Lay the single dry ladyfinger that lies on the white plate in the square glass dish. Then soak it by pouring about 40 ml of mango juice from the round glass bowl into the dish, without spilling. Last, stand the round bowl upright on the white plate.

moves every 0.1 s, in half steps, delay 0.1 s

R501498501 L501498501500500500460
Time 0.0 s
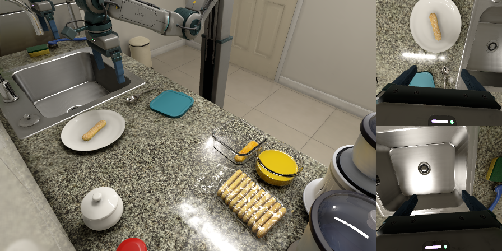C542 R353596497500600500429500570109e412575557 L438596412500600500429500570110e497576472

L500500500499498501460
R501496501 L497504494496496504460
L490512485490492507500
L481522473483488511463
L476534462477484514500
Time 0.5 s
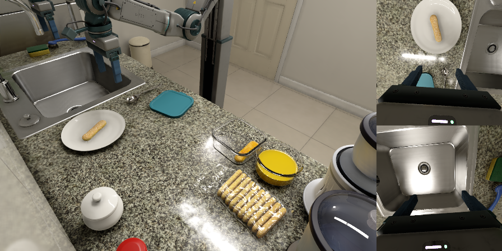C542 R352596497500600500429500570109e412575557 L437597411498600498427500569072e498576473

L468544452472480520500
L466548447469476523500
L463548444468474524500
L466544447469476523500
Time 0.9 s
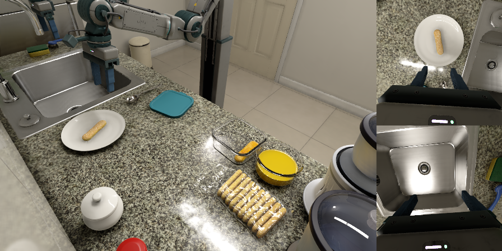C542 R352596497500600500429500570109e412575557 L432604404489598483420502560056e499579475

L467540451470478521500
L474530461475482517500
L483522472482488513500
L491512483489492509500
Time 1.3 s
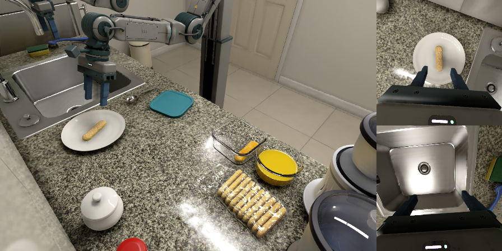C542 R352596497500600500429500570109e412575557 L426612395481592466413501549056e500581477

hold
hold
hold
hold
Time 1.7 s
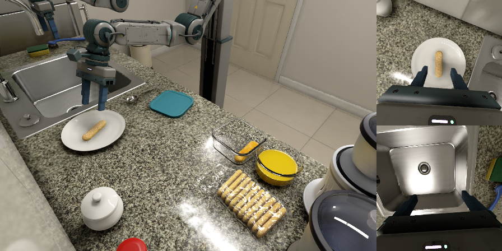C542 R352596497500600500429500570109e412575557 L425614393479590461411500546056e500582478

hold
hold
L503494503
hold
L503494503
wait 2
L500506500500498500497
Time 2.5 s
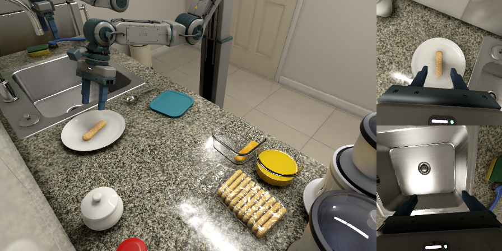C542 R352596497500600500429500570109e412575557 L425613393479590461411500546056e500582478

L499520496500496500496
L494546489500494500500
L490568482500490500500
L490578479499490499497
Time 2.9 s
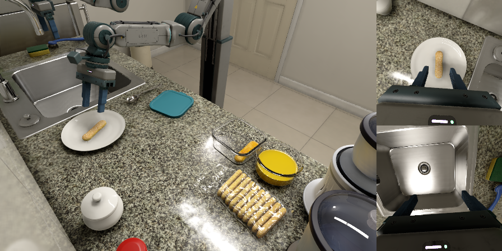C542 R352596497500600500429500570109e412575557 L425616392480590460410500544052e499581477

L491576480
L494560486500496500500
L497542492
L501522496
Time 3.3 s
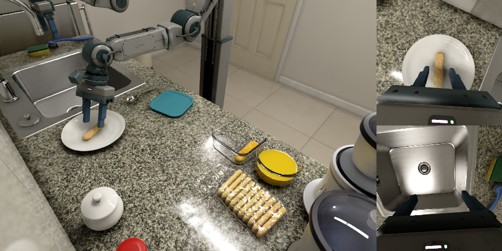C542 R352596497500600500429500570109e412575557 L423629389483590459409501540049e497578475

L501506499499500501500
L503500503
L503498503500500500497
L503498503500500500496
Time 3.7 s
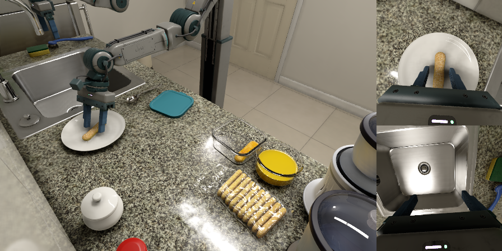C542 R353596497500600500429500570109e412575557 L422633388482590459408500540049e497577474

L501496501
hold
hold
L503496503500500500497
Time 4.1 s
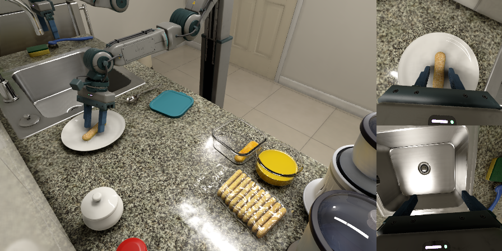C542 R352596497500600500429500570109e412575557 L422633388482590459408500540045e497577474

hold
L503496503500500500497
hold
L501498501500500500497
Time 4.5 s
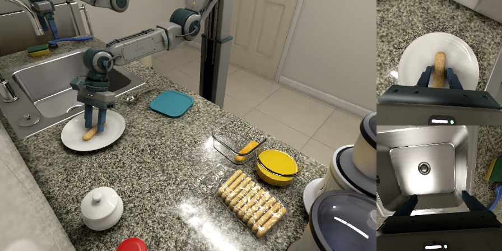C542 R352596497500600500429500570109e412575557 L423633388482590459408500540039e497577474

hold
L501496501500500500497
hold
L503496503499500501497
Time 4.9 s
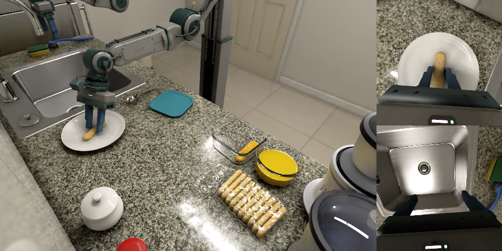C542 R352596497500600500429500570109e412575557 L422633388483590460408500540033e497577474

hold
L503498503500500500497
hold
L501496501500500500497
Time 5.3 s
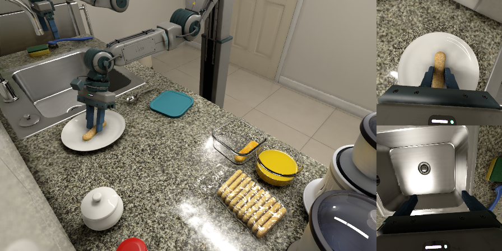C542 R352596497500600500429500570109e412575557 L423633388482590459408500540028e497577474

hold
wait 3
L503486503
L504472501
L511450500
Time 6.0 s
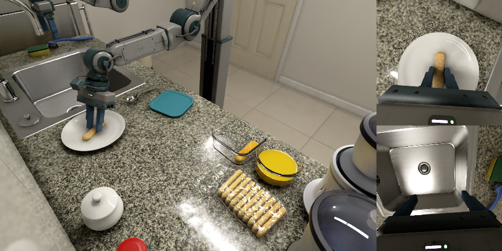C542 R352596497500600500429500570109e412575557 L422632388482590459408500540027e497577474

L525430500
L551414497
L578410495
L605426493500504500500
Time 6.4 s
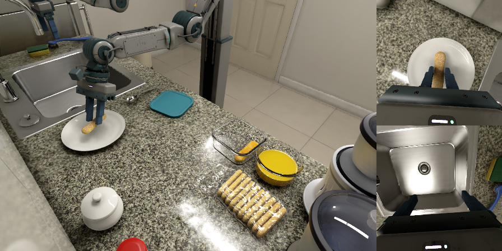C542 R352596497500600500429500570109e412575557 L426623387482590459408500540027e500579475

L620446492500510500500
L630472490500514500500
L634488489500516500500
L637496489500518500500
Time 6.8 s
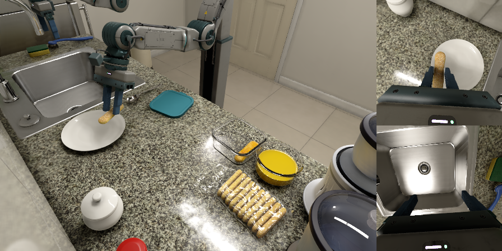C542 R352596497500600500429500570109e412575557 L444613386480589460410500544027e514587473

L639500490501518499500
L639500490500518500500
L637500492500518500500
L637500492500520500500
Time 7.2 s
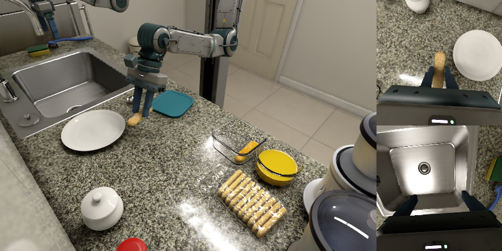C542 R353596497500600500429500570109e412575557 L466613384476590462415500553027e536592470

L636498490500520500500
L636500490500518500500
L636498490500518500500
L636500493500518500500
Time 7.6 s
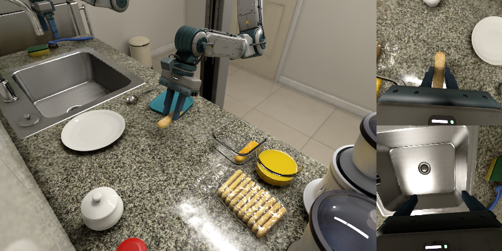C542 R353596497500600500429500570109e412575557 L489613382472589465421500562027e562591466

L636498493500518500500
L636498493500518500500
L634498492500518500500
L622498493500516500500
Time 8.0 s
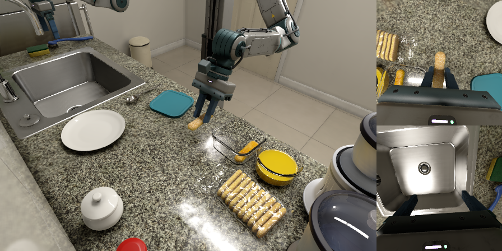C542 R353596496500600500429500570109e412575557 L511614380469589468428500569027e589581464

L605498493500514500500
L576496497500510500500
L552496498500508500500
L527496501
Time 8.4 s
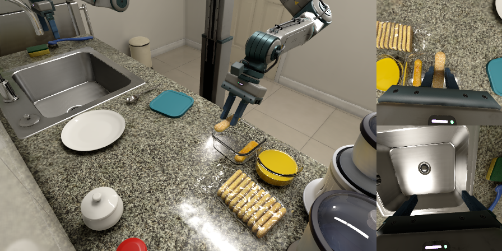C542 R353596497500600500429500570109e412575557 L530614378466589471434500575027e608566463

hold
hold
hold
hold
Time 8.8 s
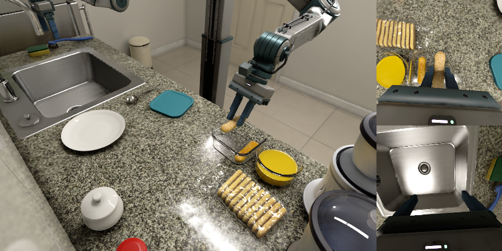C542 R353596496500600500429500570109e412575557 L533614378465589472436500577027e611563463

hold
L501496504
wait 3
L501506501
L504518499500498500500
L504542499
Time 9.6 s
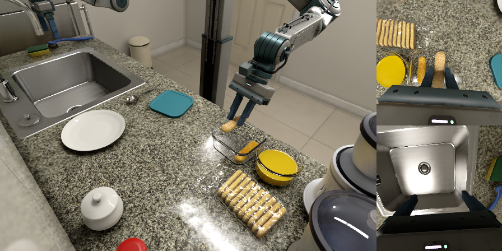C542 R353596496500600500429500570109e412575557 L533615378466589471436500577027e611563463

L504560499
L501574501
L501574501
L500560503
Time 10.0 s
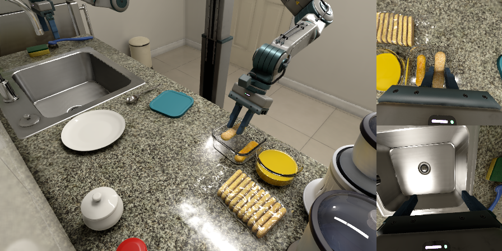C542 R353596497500600500429500570109e412575557 L534624377466589471435499576027e608569465

L501542504499500499512
L501522504
hold
hold
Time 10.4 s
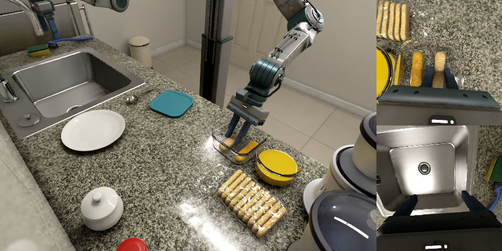C542 R353596496500600500429500570109e412575557 L534633377466589471435500576027e605574467

hold
hold
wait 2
L500486503
L501472504
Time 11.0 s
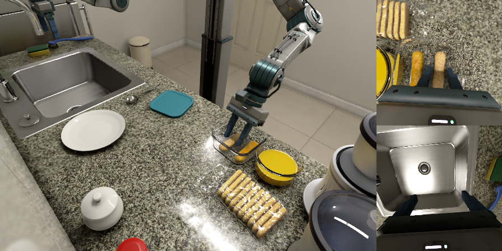C542 R353596496500600500429500570109e412575557 L534633377466590471435500576039e604574467

L501448504
L504424504
L509402503501496501500
L517390500501492501497
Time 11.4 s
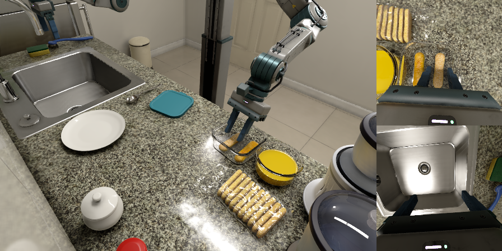C542 R353596496500600500429500570109e412575557 L534627377466590471435500576039e607570466

L535408490504480504500
L552438478509470506500
L565468468511462508500
L570486463511458508500
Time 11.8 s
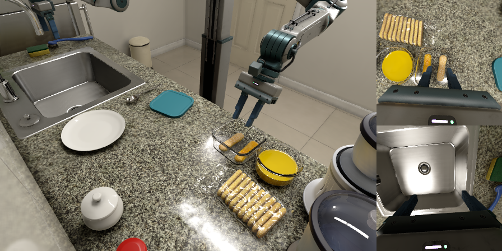C542 R353596497500600500429500570109e412575557 L539612375468590470428498570036e615557462

L573496463511456508500
L573498463511456508500
L572498464510456510500
L572496464510456510500
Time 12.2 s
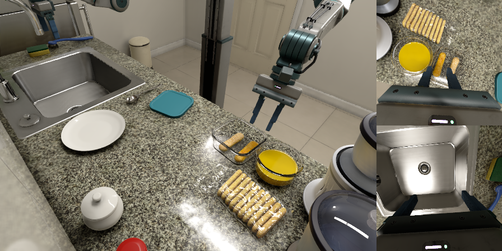C542 R353596496500600500429500570109e412575557 L551611369471590469414489550036e618549460

L572498464511456508500
L573498463511456508500
L572498464511456508500
L572498464510456507500
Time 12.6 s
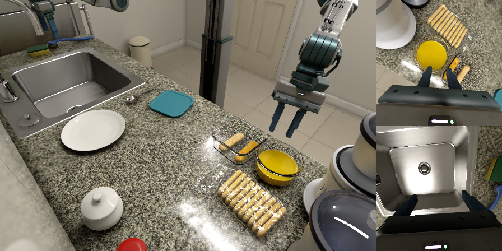C542 R353596497500600500429500570109e412575557 L562611362474591468405482526036e619547459

L565498468510460507500
L556498474509466506500
L542498483506474506500
L528496488503482503500
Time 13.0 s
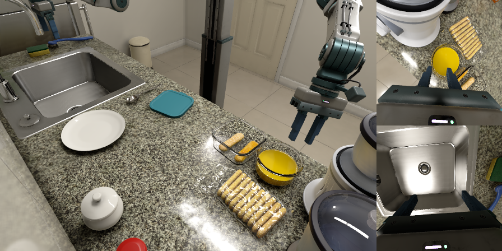C542 R353596496500600500429500570109e412575557 L573612356477592468403477502036e617547458

L516496496501490501500
hold
hold
L501496504
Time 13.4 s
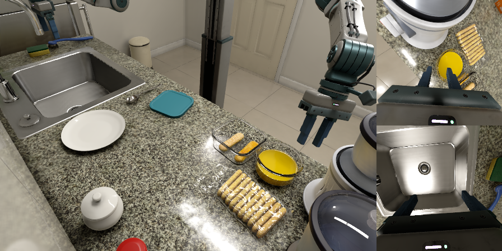C542 R353596497500600500429500570109e412575557 L577612354479592468403475494036e617547457

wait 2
L500504503
L499516501
L496536499
L493552496
L491556492
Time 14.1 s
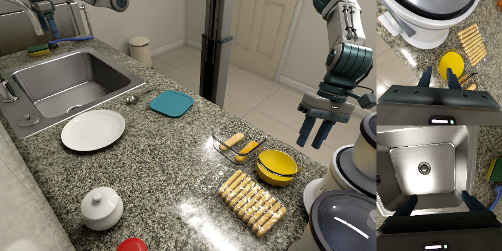C542 R353596497500600500429500570109e412575557 L577614353479592468403475494036e615550457

L491552492
L491540492
L491528494
L494514497
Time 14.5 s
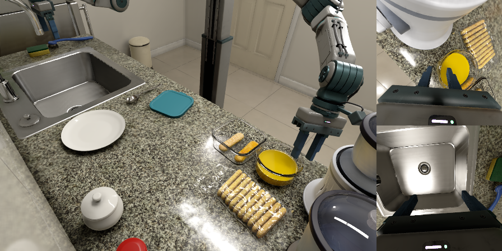C542 R353596496500600500429500570109e412575557 L576624351479592468403475494036e608558457

hold
hold
L501498504500500500464
hold
hold
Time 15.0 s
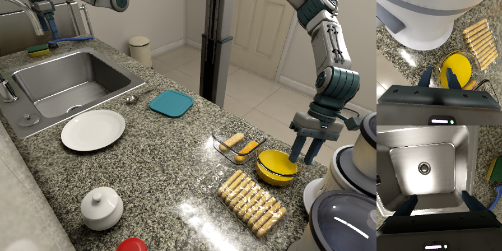C542 R353596497500600500429500570109e412575557 L575626351479592468403475494036e606560456

hold
hold
hold
hold
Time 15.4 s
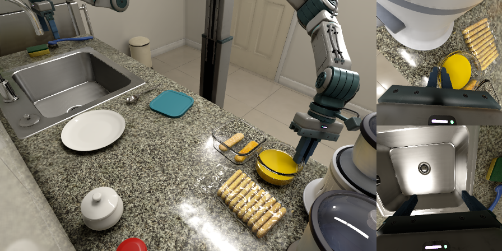C542 R353596497500600500429500570109e412575557 L575626351479592468403476494008e606560456

hold
L500488503
L500480503
L500464503
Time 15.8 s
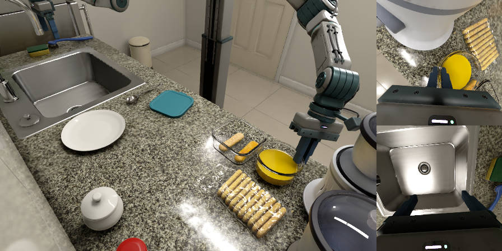C542 R353596497500600500429500570109e412575557 L575626351479592468403476494008e606560456

L499444504
L500424506
L499408507
L493408516499502501500
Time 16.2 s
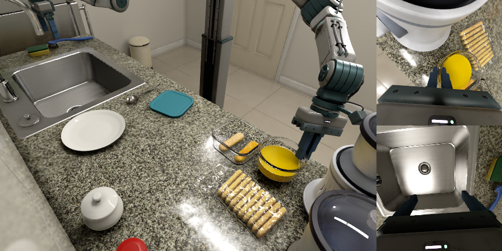C542 R353596496500600500429500570109e412575557 L575620350479592468403476494008e609557456

L482414524499504501500
L464442546500510503500
L447468563500514503500
L437488575500518503500
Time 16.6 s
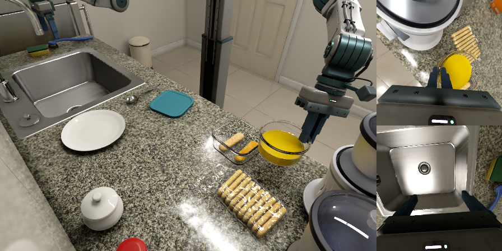C542 R353596496500600500429500570109e412575557 L573607353479592468403476496008e616547456

L437496578500518503500
L443496570500516503500
L452498560500514503500
L465496544500510503500
